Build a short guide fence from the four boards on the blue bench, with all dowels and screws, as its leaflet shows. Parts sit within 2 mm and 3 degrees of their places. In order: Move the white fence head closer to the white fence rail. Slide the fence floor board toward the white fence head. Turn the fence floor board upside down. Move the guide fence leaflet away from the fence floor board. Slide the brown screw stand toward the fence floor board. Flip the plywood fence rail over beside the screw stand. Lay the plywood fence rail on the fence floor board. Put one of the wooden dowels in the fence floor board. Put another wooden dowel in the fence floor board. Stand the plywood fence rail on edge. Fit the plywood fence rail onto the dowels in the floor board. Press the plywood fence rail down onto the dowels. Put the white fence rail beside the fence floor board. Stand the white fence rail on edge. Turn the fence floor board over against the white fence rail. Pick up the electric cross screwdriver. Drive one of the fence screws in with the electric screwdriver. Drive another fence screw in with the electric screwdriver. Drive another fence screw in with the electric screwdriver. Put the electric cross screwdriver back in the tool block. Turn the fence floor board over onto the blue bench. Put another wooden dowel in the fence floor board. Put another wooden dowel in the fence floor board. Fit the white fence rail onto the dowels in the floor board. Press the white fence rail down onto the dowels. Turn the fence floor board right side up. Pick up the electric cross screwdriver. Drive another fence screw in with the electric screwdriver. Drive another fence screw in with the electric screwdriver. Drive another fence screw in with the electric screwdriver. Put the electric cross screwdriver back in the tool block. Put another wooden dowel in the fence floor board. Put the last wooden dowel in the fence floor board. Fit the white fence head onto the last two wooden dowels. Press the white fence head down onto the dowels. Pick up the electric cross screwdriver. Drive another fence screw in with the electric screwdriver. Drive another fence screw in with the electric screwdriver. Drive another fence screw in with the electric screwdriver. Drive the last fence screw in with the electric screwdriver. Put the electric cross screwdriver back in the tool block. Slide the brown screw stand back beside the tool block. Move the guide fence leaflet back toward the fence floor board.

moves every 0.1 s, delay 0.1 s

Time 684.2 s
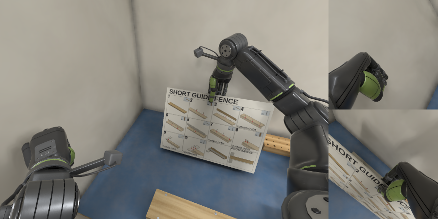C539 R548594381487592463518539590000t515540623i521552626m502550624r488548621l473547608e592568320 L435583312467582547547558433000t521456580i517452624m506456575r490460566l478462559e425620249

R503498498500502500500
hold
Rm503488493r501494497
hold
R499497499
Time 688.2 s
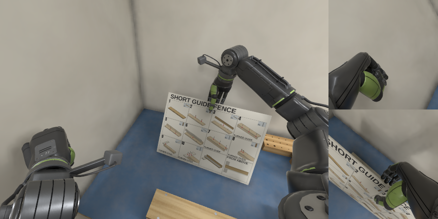C539 R548603380479588457519547587043t515518624i521577625m505574625r488574622l472573609e595571318 L435583312467582547547557433000t521456580i517452624m506456575r490460566l478462559e426620249

R501497500r500501500
R502492503t499501500
R503485506m499500500
R504477508
R505470508
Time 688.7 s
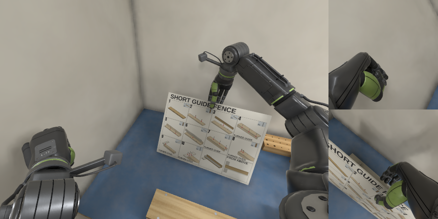C539 R549600382479588457519547587040t515519624i521574626m504574626r488575621l472576610e593570320 L435583312467582547547557433000t521456580i517452624m506456575r490460566l478462559e425620249

R503466500502500498500t500488501i500512500m500512500r500512500l500512500
R501467486506499496500t500476501i500524500m500524500r500522501l500519497
R498472470510497495500t500470499i500529499m500530500r500527500l500522494e524485484
R496480455514496494500i500520498l500516493
R494487447515495493500r500511499l500510495
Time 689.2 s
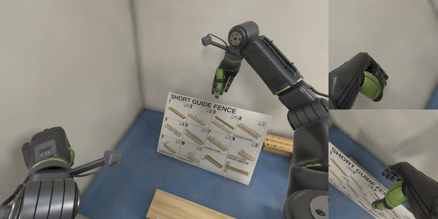C539 R550584378484592465519538591083t515498625i521596626m504595626r487595622l472594607e596564319 L435583312467582547547557433000t521456580i517452624m506456575r490460566l478462559e426620248

R493490445515495493500r500505500
R493492452513495494500r500503500
R494494463510496495500
R496495477506498497500
R498498489
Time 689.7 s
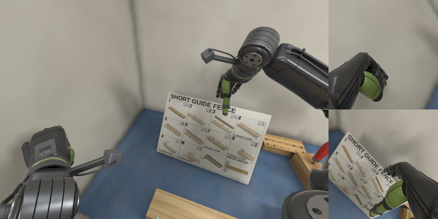C539 R548579355498599490514510598096t515488623i521605624m504606626r487607622l473602603e610558305 L435583312467582547547558433000t521456580i517452624m506456575r490460566l478462559e425619249

R499499497
hold
hold
hold
R499498498
R498497498
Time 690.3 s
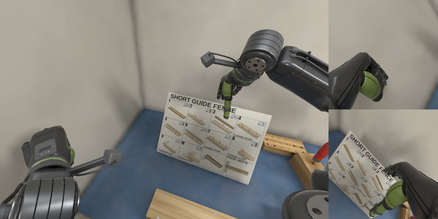C539 R548578352499600491514509599096t515488623i521605624m504606626r487607622l473602603e610557304 L435583312467582547547557433000t521456580i517452624m506456575r490460566l478462559e426619249

hold
hold
hold
hold
hold
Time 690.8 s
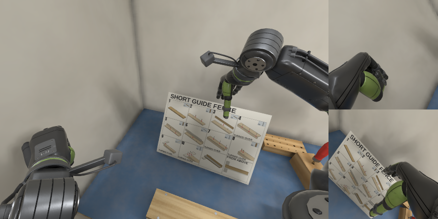C539 R547578352499600491513509599096t515488623i521605624m504606626r487607622l473602603e610558305 L435583312467582547547557433000t521456580i517452624m506456575r490460566l478462559e426619249

hold
hold
hold
hold
hold
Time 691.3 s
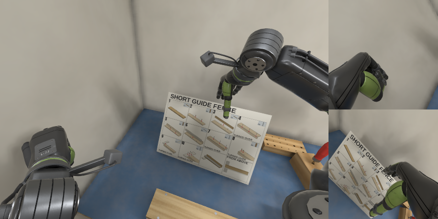C539 R547578352499600491514509599096t515488623i521605624m504606626r487607622l473602603e610558305 L435583312467582547547557433000t521456580i517452624m506456575r490460566l478462559e426619249

done
